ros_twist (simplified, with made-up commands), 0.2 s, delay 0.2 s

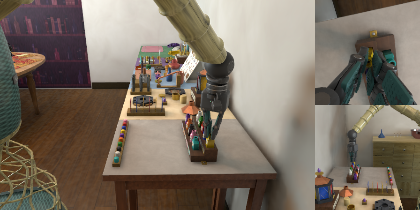R 822 -321 107, -1 0 -100, -70 71 1, 10. Camera 431 -911 494, 29 87 -39, 95 -32 0

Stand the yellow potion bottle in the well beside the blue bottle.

twist: {linear: {x: -0.002, y: 0.005, z: -0.003}, angular: {x: 0.00, y: 0.00, z: 0.00}}
gripper: {position: 0.029}
